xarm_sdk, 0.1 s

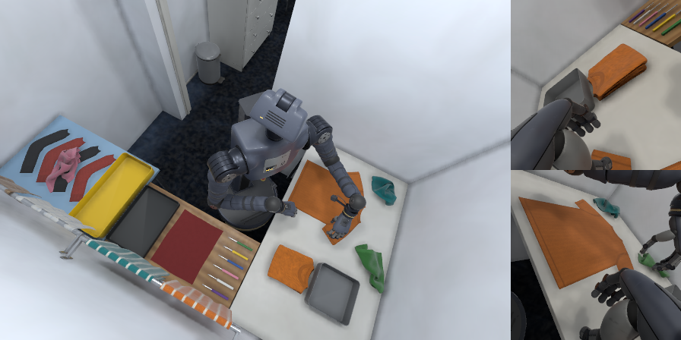R 287 35 883, 0 -1 -100, 37 93 -1, 46, tips 15 17 124, 21 78 125, 4 77 125, -12 78 122, -28 80 110. L 479 205 916, 0 0 -100, -65 76 0, 46, tips 15 -16 124, 21 -77 125, 4 -78 125, -12 -78 122, -28 -80 109. Base. Camera 394 -355 2085, -29 26 -92, 44 89 12
right.set_servo_cartesian([286.9, 35.4, 883.4, -179.6, 0.1, 158.5])
right.set_gripper_position(405)
right.move_thumb(15.2, 16.6, 124.5)
right.move_index(21.0, 77.6, 125.2)
right.move_middle(4.1, 77.1, 125.3)
right.move_ring(-12.4, 78.3, 121.7)
right.move_little(-27.6, 79.9, 109.6)
left.set_servo_cartesian([479.3, 204.8, 915.8, 179.8, 0.1, -139.6])
left.set_gripper_position(410)
left.move_thumb(15.3, -16.2, 123.9)
left.move_index(21.0, -77.2, 125.4)
left.move_middle(4.1, -77.8, 125.2)
left.move_ring(-12.4, -77.9, 121.7)
left.move_little(-27.5, -80.0, 109.4)
base.move(0.0, 0.0, 0.0)

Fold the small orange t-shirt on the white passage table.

right.set_servo_cartesian([279.0, 63.3, 870.7, -180.2, -0.1, 161.8])
right.set_gripper_position(408)
right.move_thumb(15.3, 16.3, 124.5)
right.move_index(21.0, 77.2, 125.3)
right.move_middle(4.1, 77.2, 125.3)
right.move_ring(-12.5, 78.1, 121.7)
right.move_little(-27.6, 79.8, 109.6)
left.set_servo_cartesian([496.7, 218.0, 897.8, 179.8, 0.1, -147.1])
left.set_gripper_position(413)
left.move_thumb(14.8, -16.3, 124.0)
left.move_index(21.0, -77.7, 125.4)
left.move_middle(4.1, -78.0, 125.2)
left.move_ring(-12.4, -77.5, 121.6)
left.move_little(-27.5, -80.1, 109.0)
base.move(-0.2, 0.0, 0.0)
